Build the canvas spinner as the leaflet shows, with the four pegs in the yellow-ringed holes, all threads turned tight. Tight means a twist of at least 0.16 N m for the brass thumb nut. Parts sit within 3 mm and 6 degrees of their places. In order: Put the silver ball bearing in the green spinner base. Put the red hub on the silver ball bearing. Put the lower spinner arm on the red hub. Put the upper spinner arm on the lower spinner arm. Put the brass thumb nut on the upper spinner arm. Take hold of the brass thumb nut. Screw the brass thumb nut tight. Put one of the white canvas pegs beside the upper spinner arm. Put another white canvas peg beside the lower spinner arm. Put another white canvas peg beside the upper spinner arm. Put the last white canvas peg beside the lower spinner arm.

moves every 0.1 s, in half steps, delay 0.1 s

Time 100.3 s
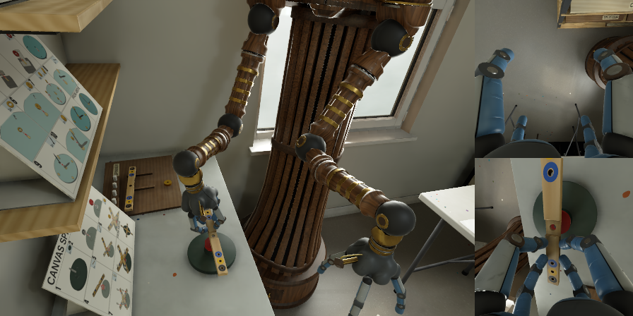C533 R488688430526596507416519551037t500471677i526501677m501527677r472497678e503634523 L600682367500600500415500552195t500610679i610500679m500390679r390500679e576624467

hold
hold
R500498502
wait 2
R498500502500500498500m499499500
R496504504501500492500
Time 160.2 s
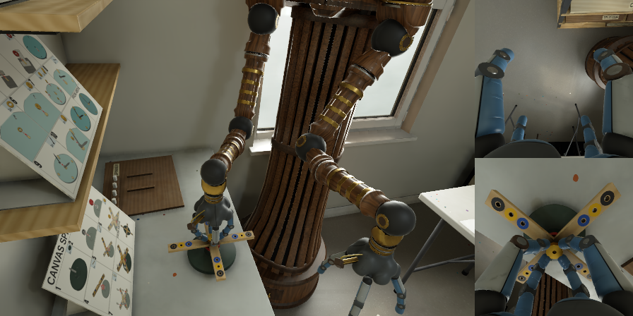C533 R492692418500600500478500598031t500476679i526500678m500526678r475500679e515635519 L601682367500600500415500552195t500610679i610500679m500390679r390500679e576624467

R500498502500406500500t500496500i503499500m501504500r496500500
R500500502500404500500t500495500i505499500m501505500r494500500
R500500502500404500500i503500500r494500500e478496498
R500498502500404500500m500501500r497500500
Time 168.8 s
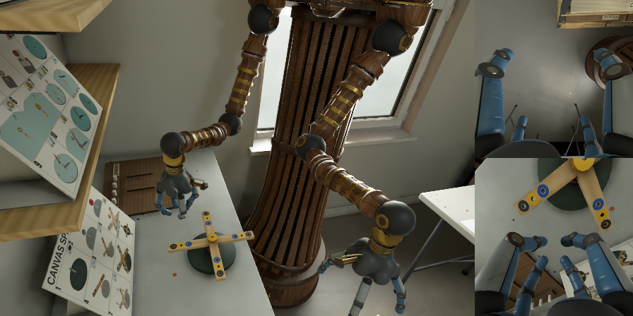C533 R455685444501600500411501455044t500468679i533500679m501532679r468500679e502638534 L600682367500600500415500552195t500610679i610500679m500390679r390500679e576624467

R406498549500494500500e461490507
R404498545502492500500e454486503
R404498543502492502500e454484501
R405498539500492502500
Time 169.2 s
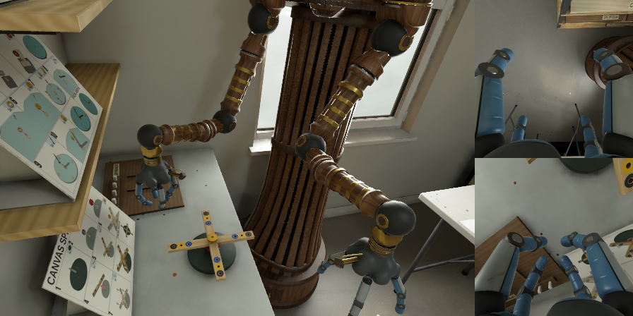C533 R434685455501600500414501449044t500468679i533500679m501532679r468500679e495636536 L600682367500600500415500552195t500610679i610500679m500390679r390500679e576624467

R401496537500494502500
R403498535500494502500
R401500531500492502500
R401504531500492502500
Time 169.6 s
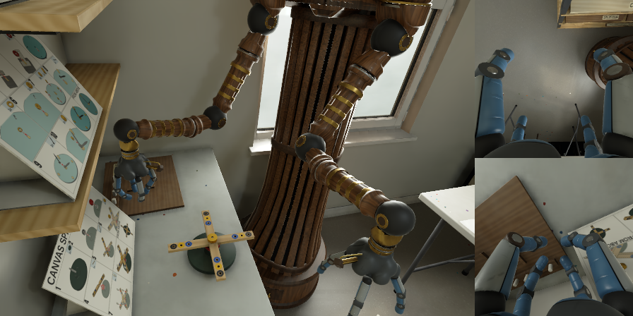C533 R411685463501600500417501445044t500468679i533500679m501532679r468500679e484632536 L600682367500600500415500552195t500610679i610500679m500390679r390500679e576624467

R403510531500492502500
R416518528498494502500
R434528521498496502500
R459530515500496502500
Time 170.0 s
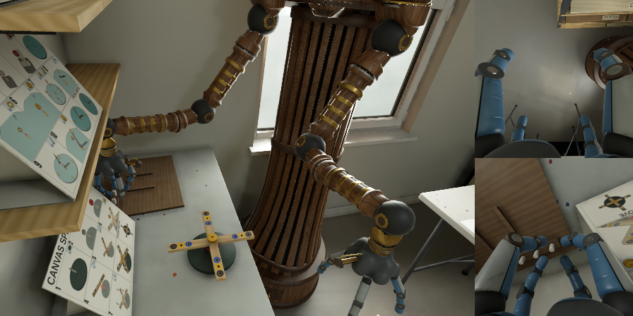C533 R390689470501600500420501440044t500468679i533500679m501532679r468500679e471624534 L600682367500600500415500552195t500610679i610500679m500390679r390500679e576624467

R483524507
R498514502
R502504500
hold
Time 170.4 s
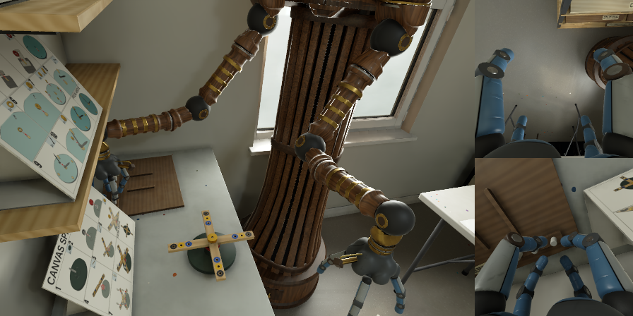C533 R383694472501600500421501438044t500468679i533500679m501532679r468500679e467621534 L600682367500600500415500552195t500610679i610500679m500390679r390500679e576624467

R504498500
hold
hold
hold
R506496498
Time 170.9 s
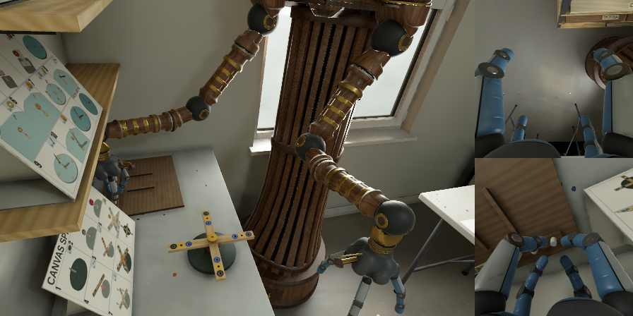C533 R383695472500600500421500438044t500468679i533500679m501532679r468500679e468621534 L600682367500600500415500552195t500610679i610500679m500390679r390500679e576624467

hold
hold
hold
R504506502
R504518502
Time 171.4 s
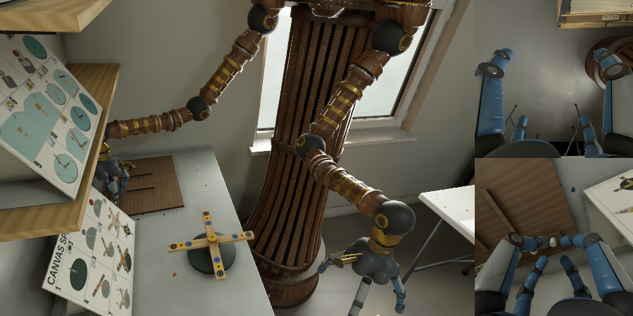C533 R384695471500600500421500438044t500468679i533500679m501532679r468500679e468621534 L600682367500600500415500552195t500610679i610500679m500390679r390500679e576624467

R506530502
R506534502
R504526502
R502514502
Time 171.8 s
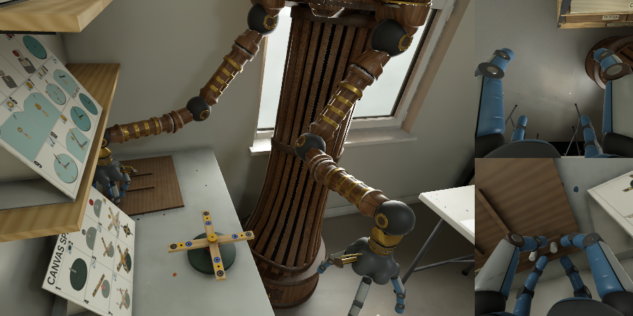C533 R384701472501600500421501438044t500468679i533500679m501532679r468500679e468621533 L600682367500600500415500552195t500610679i610500679m500390679r390500679e576624467

R502506502
hold
R504496500
hold
R504496500500498500500t500503500i497500500m499498500r502500500
